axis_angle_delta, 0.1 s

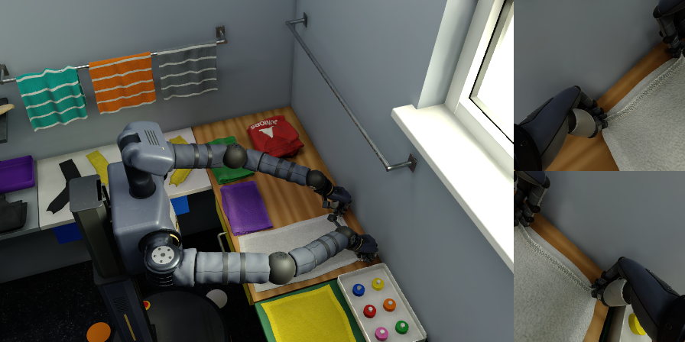R 757 -139 818, 2 0 -100, 98 20 2, 0, tips 15 40 125, 22 52 126, 4 52 126, -12 47 122, -27 49 109. L 753 63 819, 2 0 -100, -99 12 -2, 0, tips 15 -37 125, 21 -51 126, 3 -50 127, -12 -47 122, -28 -49 109. Base. Camera 119 -1082 2397, 18 67 -73, 97 -26 -1

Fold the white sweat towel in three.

right position: -0.2 0.0 0.7; rotation: 0.18 -0.98 -0.01 0.2; thumb: 0.5 4.2 -2.4; index: -0.4 -2.6 -1.3; middle: 0.1 -1.2 -0.7; ring: 0.0 0.0 0.0; little: 0.0 0.0 0.0
left position: -0.2 0.0 0.8; rotation: -0.65 -0.76 0.02 0.3; thumb: 0.5 -4.2 -2.3; index: -0.2 2.3 -1.2; middle: 0.2 1.4 -0.8; ring: 0.0 -0.1 0.0; little: 0.0 -0.1 0.0
base: 0.0 0.0 0.0
